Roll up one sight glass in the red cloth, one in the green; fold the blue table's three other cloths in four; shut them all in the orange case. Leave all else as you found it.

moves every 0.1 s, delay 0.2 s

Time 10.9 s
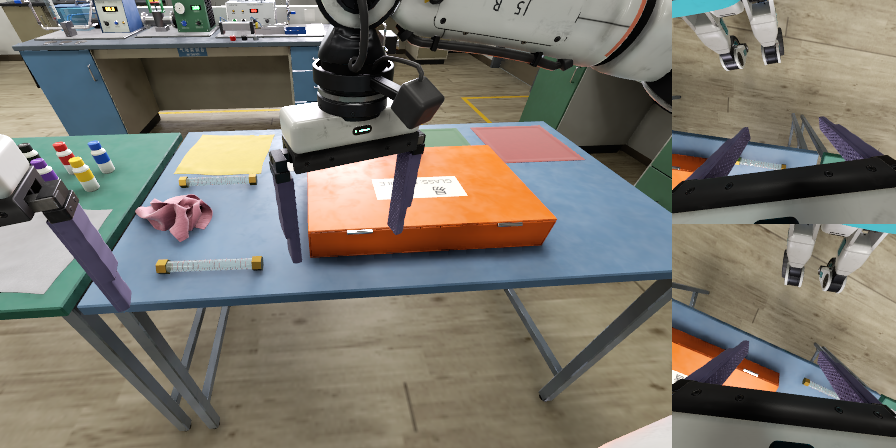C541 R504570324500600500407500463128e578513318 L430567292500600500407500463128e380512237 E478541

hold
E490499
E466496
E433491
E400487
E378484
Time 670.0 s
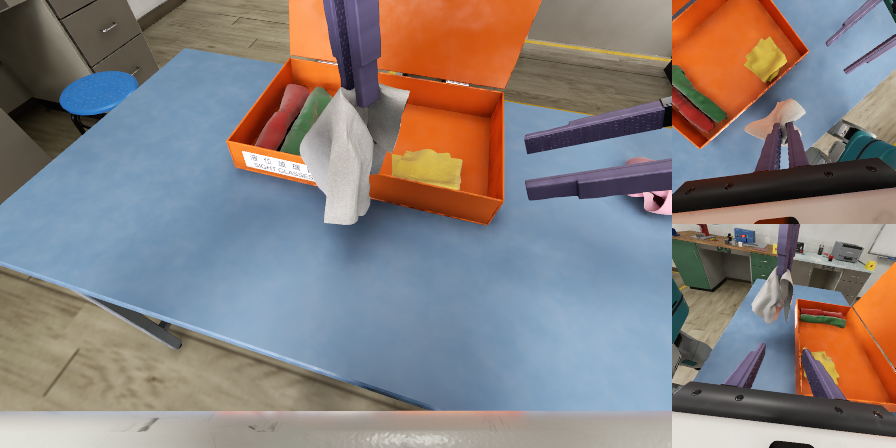C555 R553563318417548528532500595069e638532229 L507548327517598495562486423011e431500298 E500555

R474495498505500516500 L501500499500502499500
R479495499504500514500 L501500499500502499500
R485496499503500510500
R491497499502500506500 L501500500500501500500
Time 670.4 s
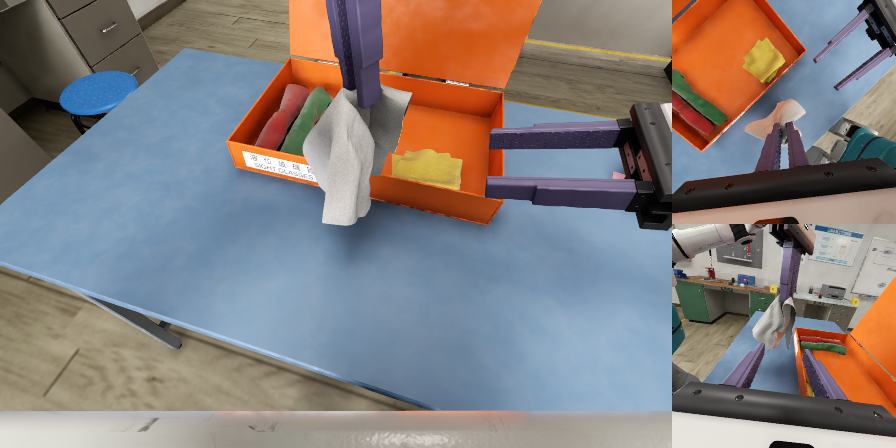C555 R542561317409526531532500595070e638533230 L508548327517598495560485421011e431500299 E500555

R495499499
hold
hold
hold
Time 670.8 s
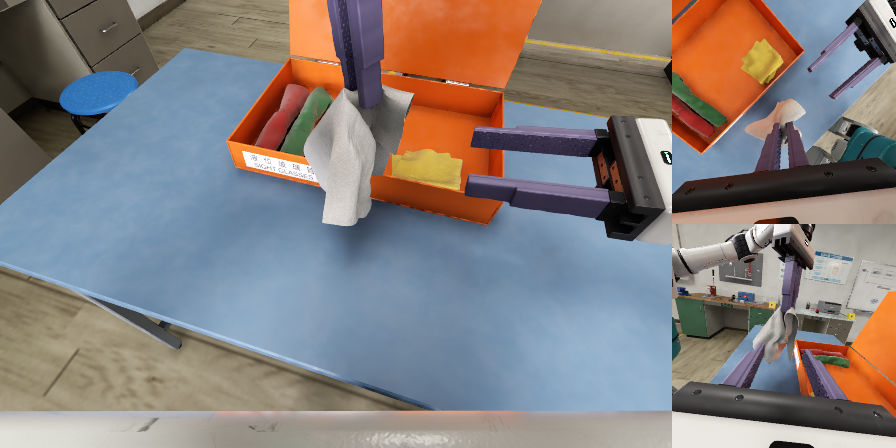C555 R538560317406515532532500595070e638533232 L508548326517598494559485420011e431501299 E500555

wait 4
R499502502500500500488
R497506504500501500477
R494512507500502500500
R490516510500502500467
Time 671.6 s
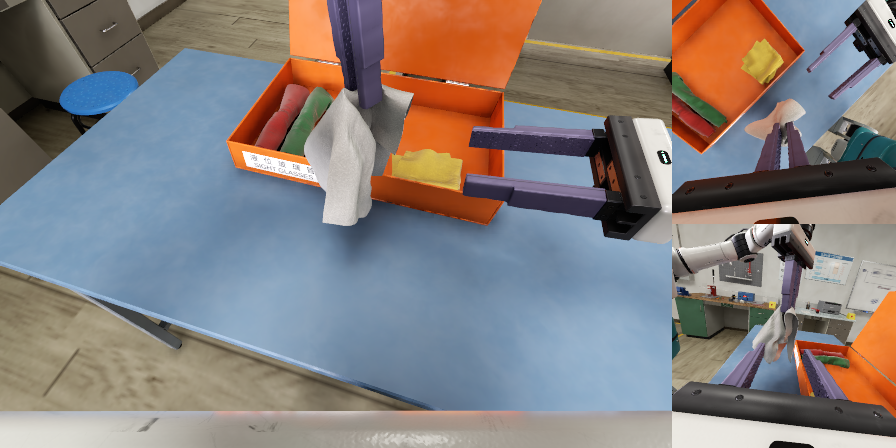C555 R537561317407515532533500595070e638533233 L508548326517598494559485421011e431501299 E500555

R488520513500503500500
R487523515500504500500e497503524
R486522515500504500500e496503524
R485518514500503500500
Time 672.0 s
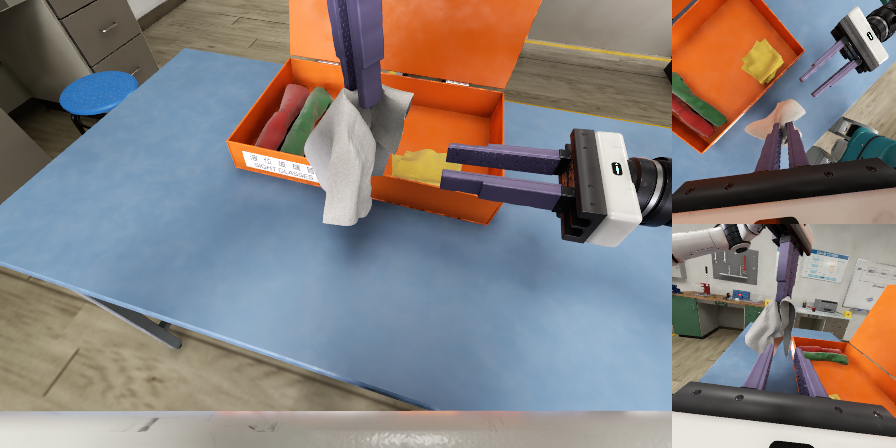C555 R533568322408515535536500593037e637535239 L508548326517598495559485421011e431501299 E500555

R485515511500502499500
R485511509500502499500
R486507508 L500500499
R486505507
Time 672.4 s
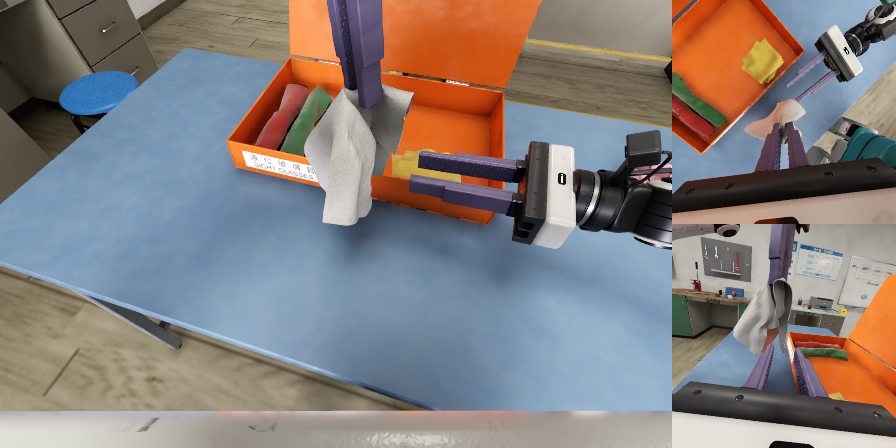C555 R526576327409516539539500592037e635537249 L508548326517598494559485421011e431501299 E500555

R486503506
R487503506
R488503505
R488503505
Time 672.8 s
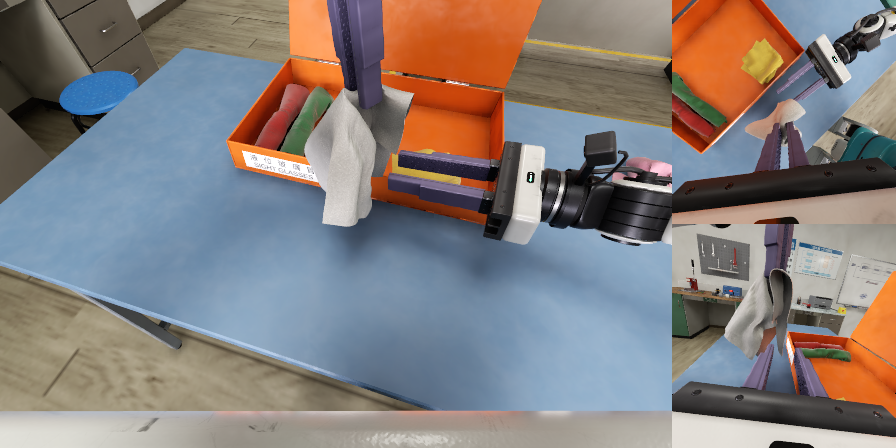C555 R520578330409516539540500592037e633540255 L508548326517598495559485421011e431501299 E500555

R490501504
R492501504
R494501503
R496501502
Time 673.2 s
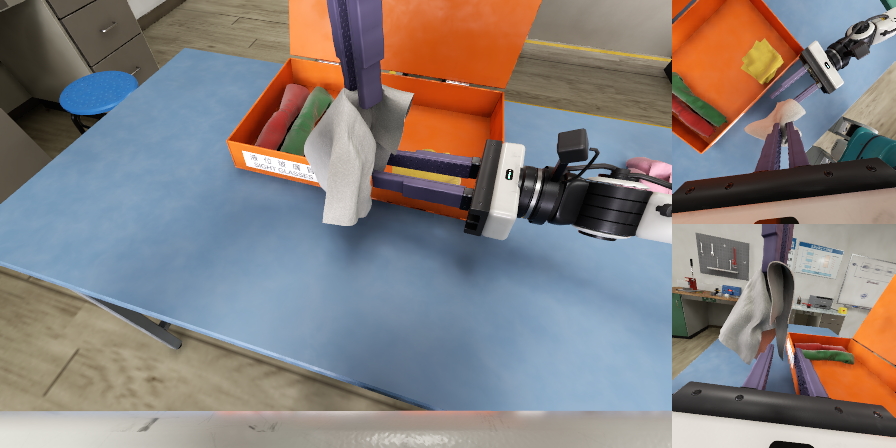C555 R515579332409516539540500592037e631542260 L508548326517598494559485421011e431501299 E500555

hold
hold
hold
R500500500500500500463
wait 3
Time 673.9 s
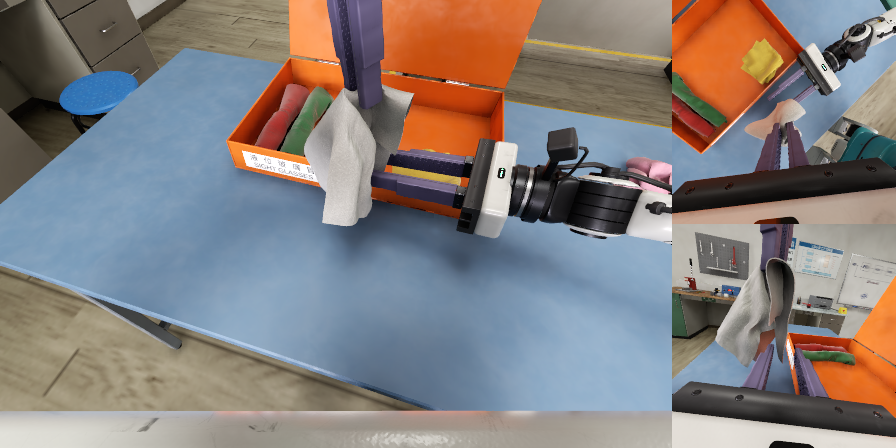C555 R514579333410516540540500592037e630543262 L508548326517598494559485421011e431501299 E500555

hold
hold
hold
hold
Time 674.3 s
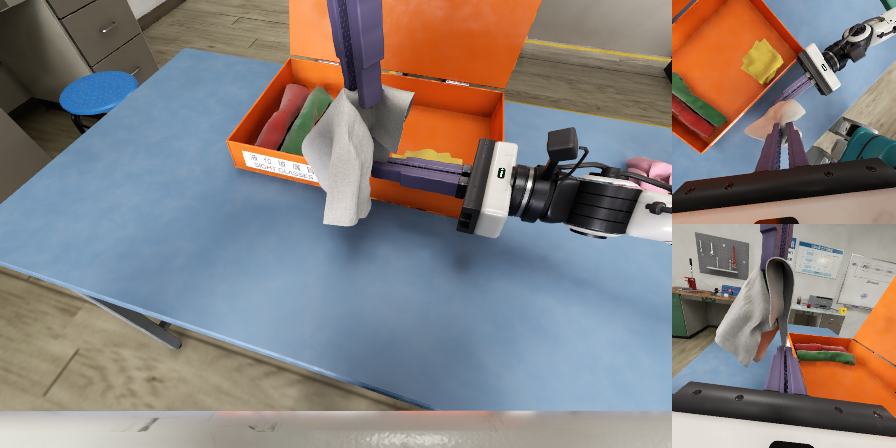C555 R514579333410516540540500592002e630543262 L508548326517598494559485421011e431501299 E500555

hold
hold
hold
hold
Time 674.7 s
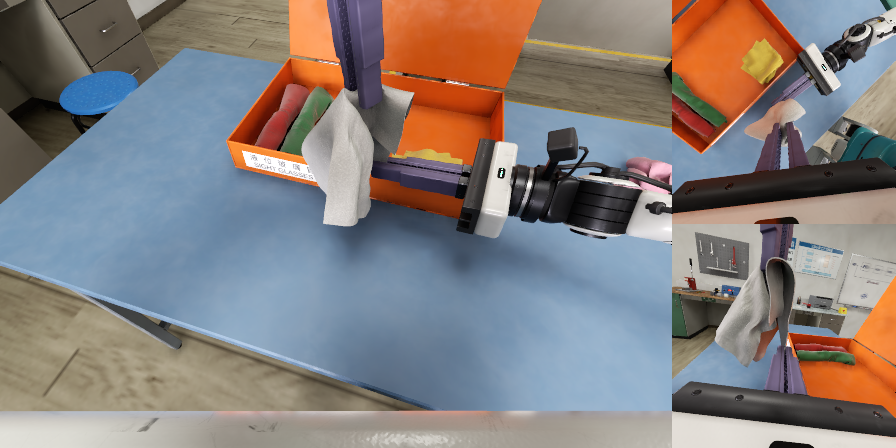C555 R514579333409516540540500592002e630543262 L508548326517598494559485421011e431501299 E500555

hold
hold
R501498499 L498501501
R502496498499499499500 L496502501500501499500
R503494498498497497500 L493505502500502498500
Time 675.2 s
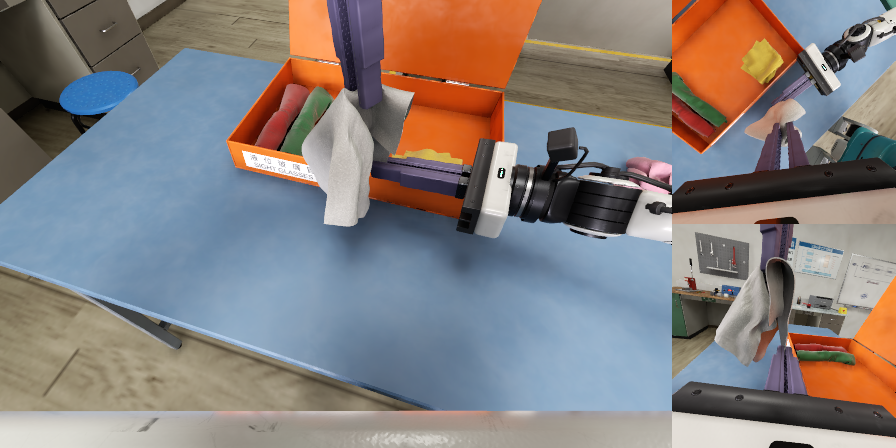C555 R514579333409516540540500592002e630543262 L508548326517598494559485421011e431501299 E500555

R504491497498496496500 L491507502500503498500
R505488496497496495500 L488508503500504497500
R506487495496496494500e499466502 L486509503500504497500e490506501
R506486495496496493500 L485510504500505496500e480508498
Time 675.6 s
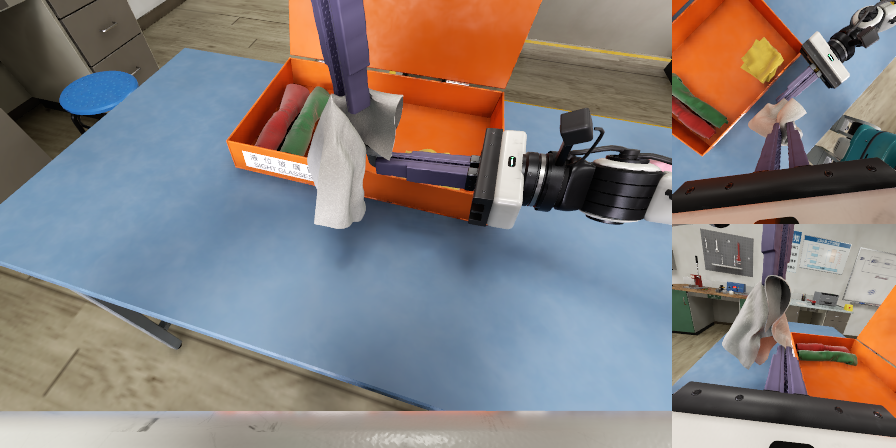C555 R516575332409522535536501593002e630534262 L504551327520598494555483418011e425504299 E500555

R506485495497496493500 L486510504500505495500
R505485495498496493500 L487511503500504495500
R504486495498497493500e498478496 L488512503500504496500
R503486495498498493500e499481494 L489511504500504495500
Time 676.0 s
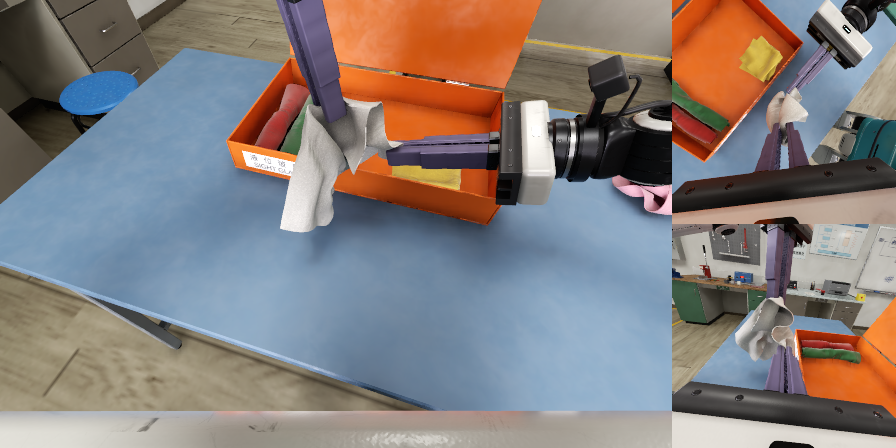C555 R518569329410533528531502595002e629519261 L498556329526596492548480415011e416508298 E500555

R503486495499499492500e498480494 L490511503500504495500
R503487495499499493500e497480494 L491510502500504495500
R502490496499500494500e497483495 L492508501500504496500
R502493498499500496500e498490497 L494506502500502497500
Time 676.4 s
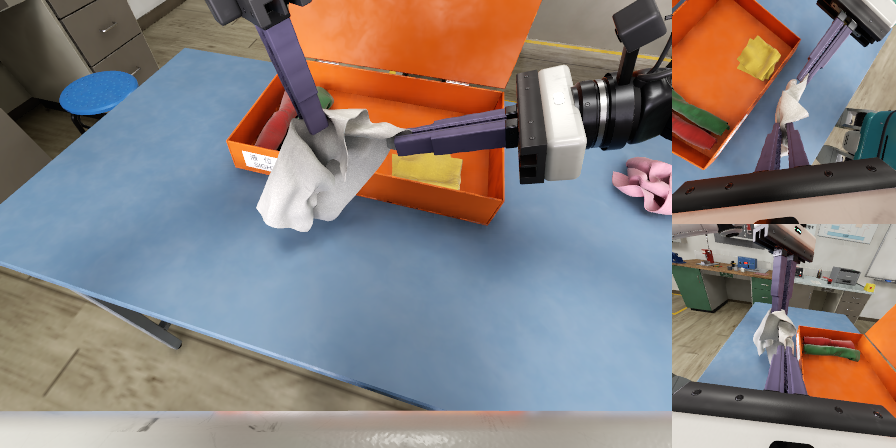C555 R520563327413543526529501596002e629511259 L493560330533594490541477412011e410513297 E500555

R501495499e499496499 L497503501500501498500
R501498499500500499500e500499499 L499502501
L500501500
hold
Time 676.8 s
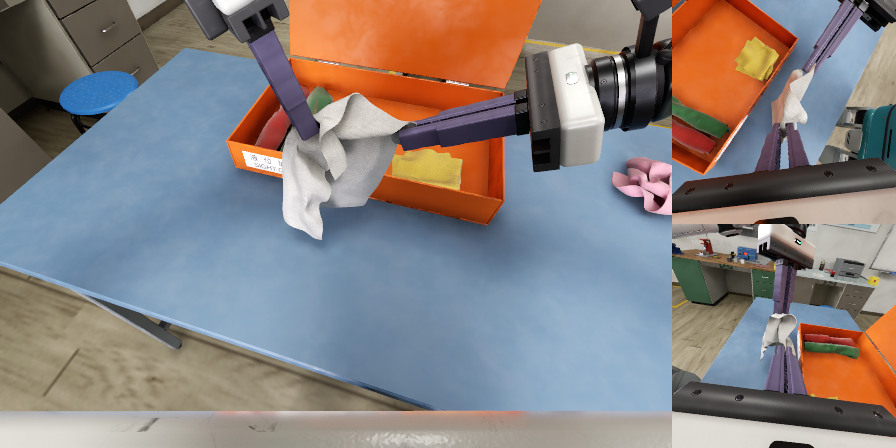C555 R520561327415547526529500596002e628508258 L492562331536593490538475411011e407516296 E500555

R500500500
hold
hold
L500500500500500500533
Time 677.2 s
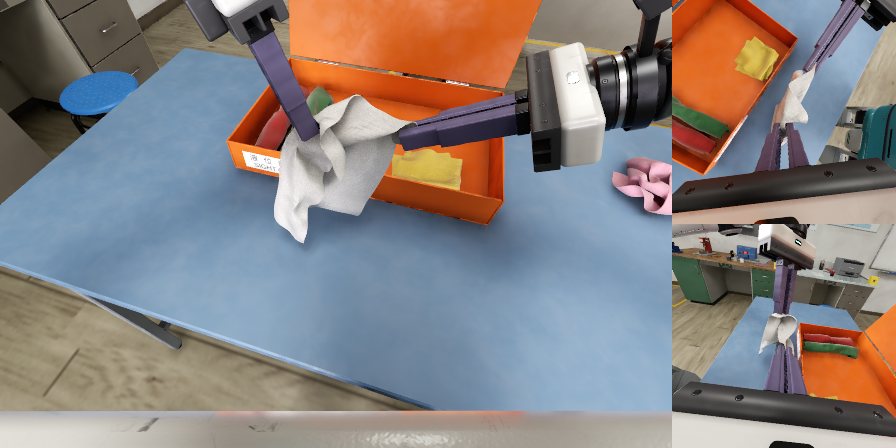C555 R520561326416547526529500596002e628508258 L492562331536593490538475411011e407516296 E500555

hold
hold
hold
hold
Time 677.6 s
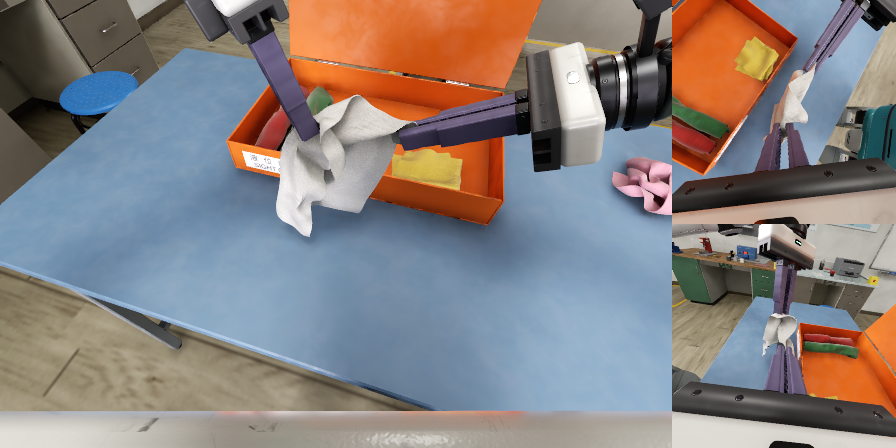C555 R520561326416547526529500596002e628508258 L492562331536593490538475411011e407516296 E500555

hold
hold
hold
hold
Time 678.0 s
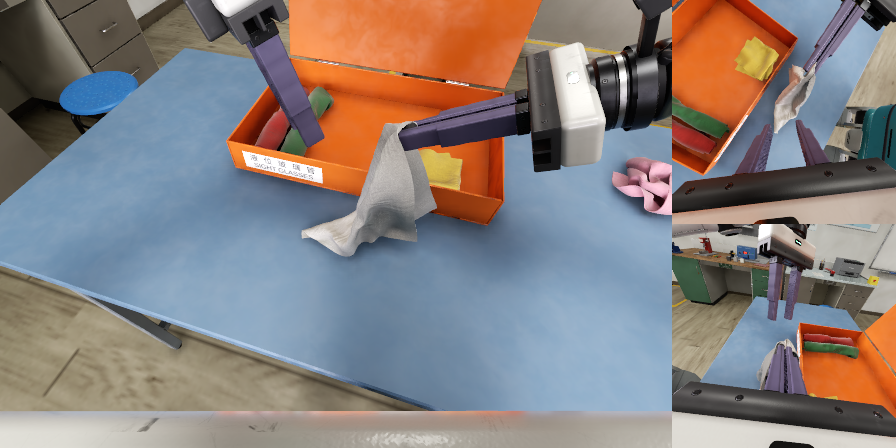C555 R520561326416547526529500596002e628508258 L492562331536593490538475411044e407516297 E500555

hold
R500498500 L498500500500501499500
R500495499500499499500 L496500501500503497503
R500492498499499497500e499494498 L494499502501504494500
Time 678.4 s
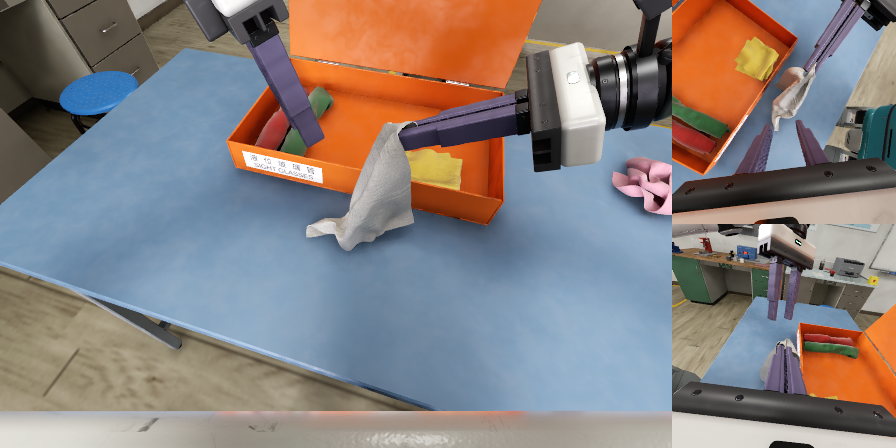C555 R520561326416547526529500596002e628508258 L492562331536593490538475411044e407516296 E500555

R501489497499500496500e499493496 L491499502501506491505
R501484496498500495500e498490495 L488499502501508488500
R501482495498500494500e497488495 L486499503501508487500
R501482496498500493500e496488497 L485499503502509486500
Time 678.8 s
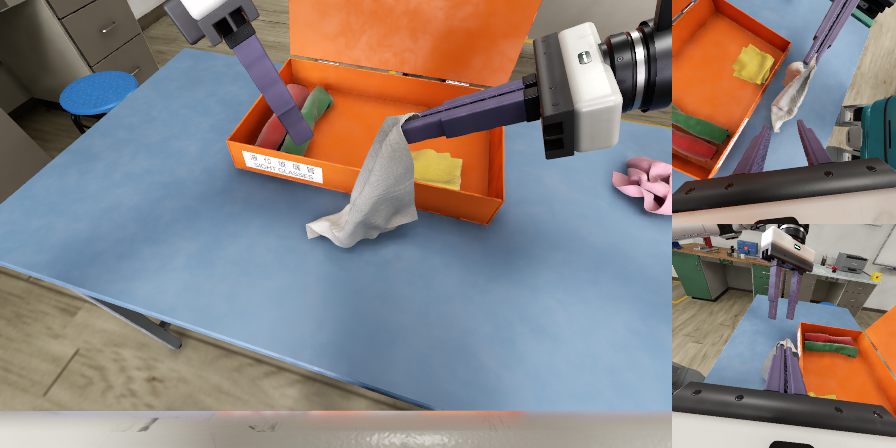C555 R521556325418551525529500596002e628506257 L488562331544589487528473408049e402519295 E500555

R501482496498500494500e497490498 L485499502502509486500
R500482495499499495500e497493499 L487502502502509486500
R499483495499499495500e497493499 L489505502503508486500
R499485496499500496500e497496501 L491509501503508486500
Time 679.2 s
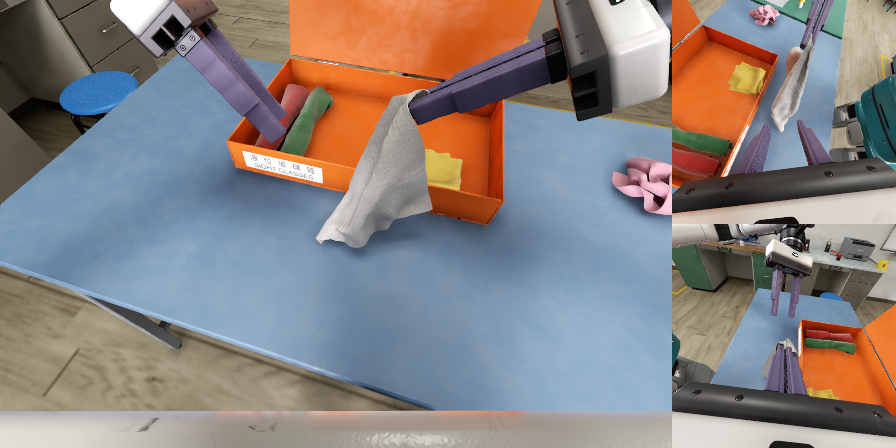C555 R521548324423559523529500596002e626501255 L482562332560578483509472405049e394527290 E500555

R499486496499500497500e499499501 L493511500504507485500
R499487496499500497500e499500502 L495513499504507485500
R499486495499500497500e498499503 L495515499504507485500
R499487495499499497500 L496515499505506485500
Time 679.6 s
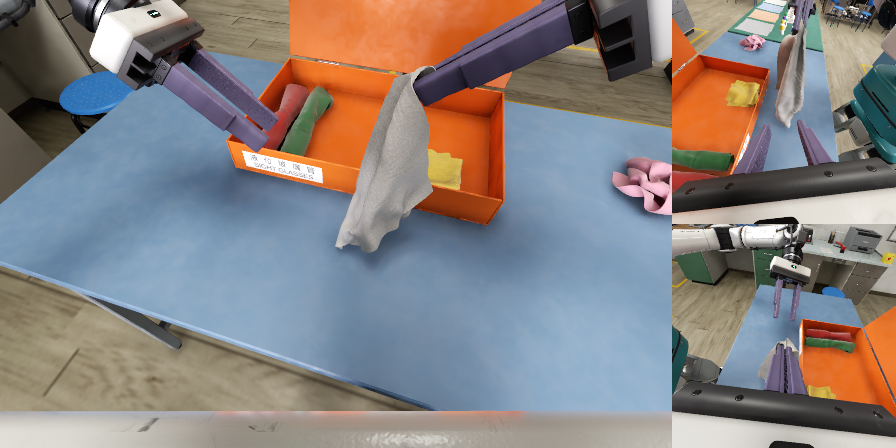C555 R521542322426564522529500596002e625499255 L478566333574564479493477403049e388536286 E500555

R499487496499499497500 L498516498505506486500
R498487496499500497500 L501519497505506486500
R498488496499500497500 L504521496505505485500
R499491496 L506521496505504487500
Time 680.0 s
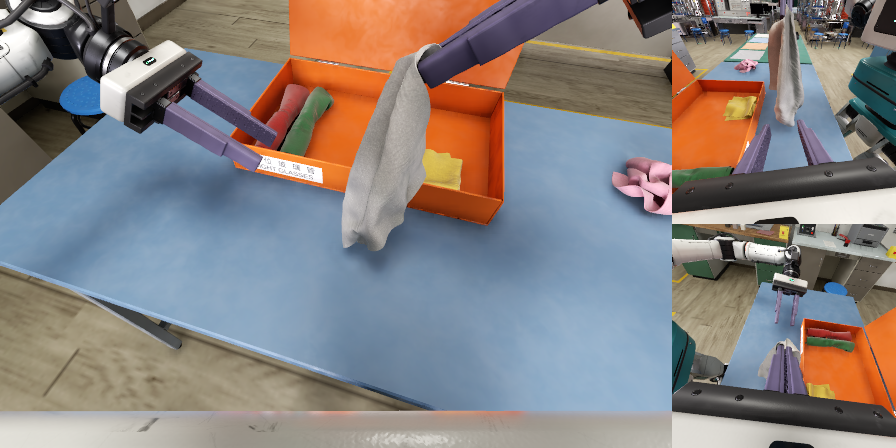C555 R520536320430568521529500596002e624497255 L477572332584548475479487403049e386546282 E500555

R499492498500500499500 L508518496504503489500
R500495498499500499500e499501503 L507513497503502492500
R500497499e500504504 L504508498502502495500
R500499500e501503502
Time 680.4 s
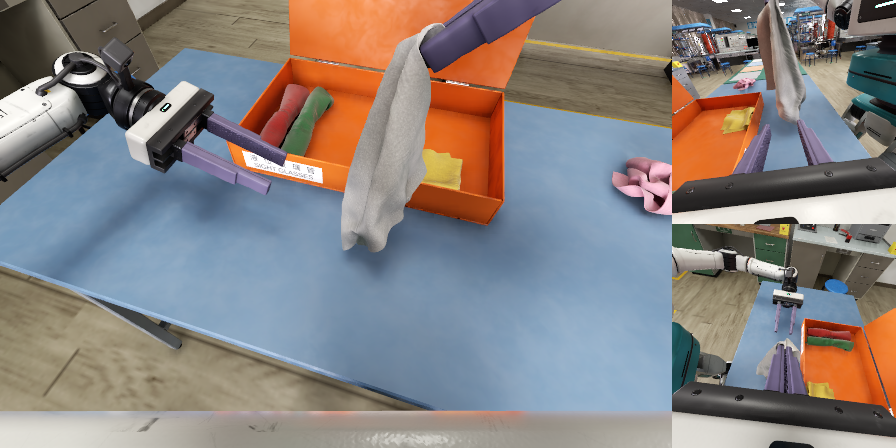C555 R520532318432570521529500596002e622494255 L480581330590533473472498404049e387556280 E500555

Re500501501
hold
hold
hold
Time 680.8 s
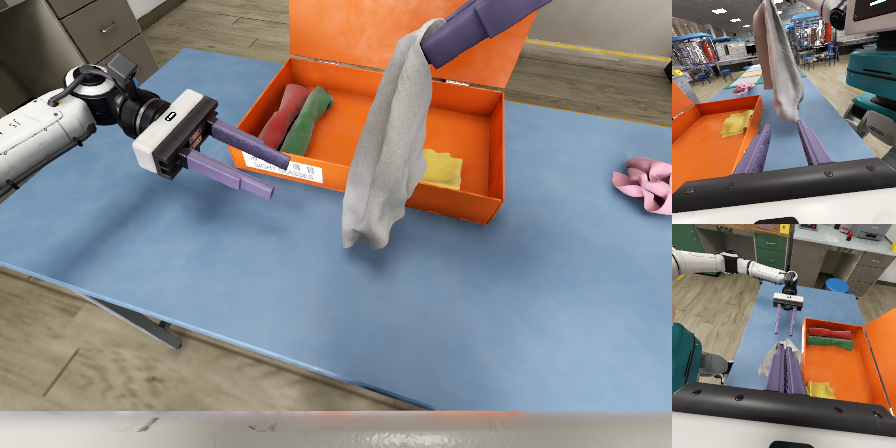C555 R520531318432570520529500596002e622495256 L480582330591531472471500404049e389558280 E500555

hold
hold
hold
hold
